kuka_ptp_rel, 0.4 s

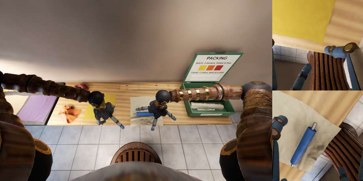R joints 53 73 -123 135 -126 81 105, 400 -147 88, 0 1 -100, -97 26 0, 195, tips 0 -110 179, 146 0 158, 0 109 179, -146 0 158. L joints 55 87 -131 139 -125 67 59, 381 214 98, -1 0 -100, 83 -56 -1, 56, tips 0 38 179, 145 0 159, 0 -37 178, -147 0 157. Torso joints 459. Base. Head 0 56. Camera 107 0 871, 56 0 -83, 0 -100 0

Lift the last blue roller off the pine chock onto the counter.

R: PTP_REL {A1 0.21, A2 0.94, A3 -0.88, A4 0.67, A5 -0.63, A6 -0.82, A7 -2.40}
R: GRIP(185.2)
R: SET_thumb({thumb_x 0.0, thumb_y 5.5, thumb_z 1.1})
R: SET_index({index_x -2.5, index_y 0.0, index_z 2.0})
R: SET_middle({middle_x 0.0, middle_y -8.7, middle_z 2.2})
R: SET_ring({ring_x 2.1, ring_y 0.0, ring_z 2.1})
L: PTP_REL {A1 -0.72, A2 -0.51, A3 0.24, A4 0.04, A5 -0.09, A6 0.58, A7 0.77}
L: GRIP(55.8)
